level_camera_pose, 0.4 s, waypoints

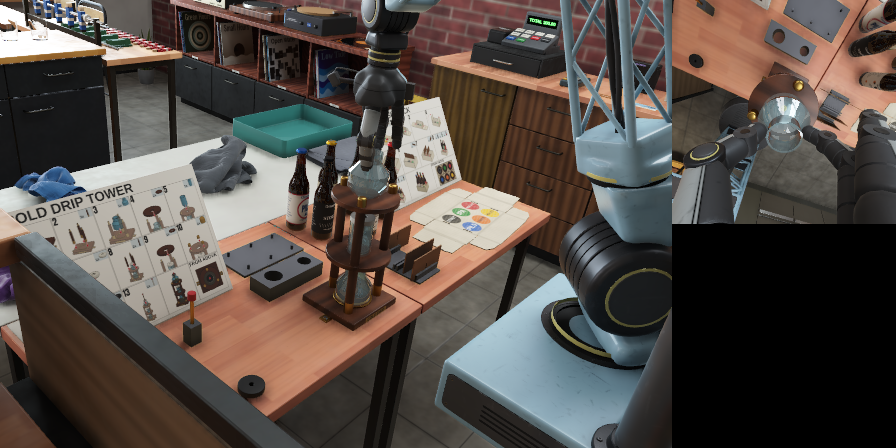R 113 405 1097, 1 100 0, 30 -1 95, 46, tips 0 -36 176, 30 105 172, 0 34 178, -30 101 174. Base. Camera 772, 5 46 89, 99 -10 0
R528601524501600500530499595046t500500500i500500500m500500500r500500500 B500500500

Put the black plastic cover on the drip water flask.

R528600524500600500530500595058t500493500i500517487m500505500r500522485 B499500500
